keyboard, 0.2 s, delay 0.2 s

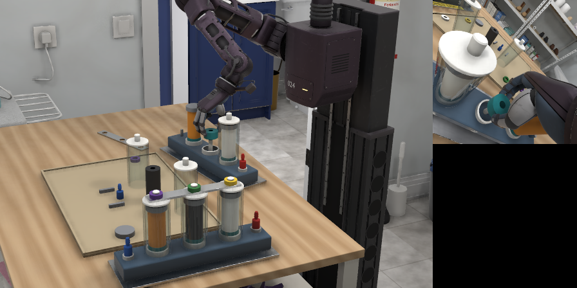R -9 738 1884, 0 100 1, -89 0 -46, 33, tips 12 15 104, 20 61 105, 5 61 105, -8 36 47, -18 35 43. Base. Camera 847, 0 38 92, 100 -1 0

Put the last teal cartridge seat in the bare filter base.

> a1 f4 x15
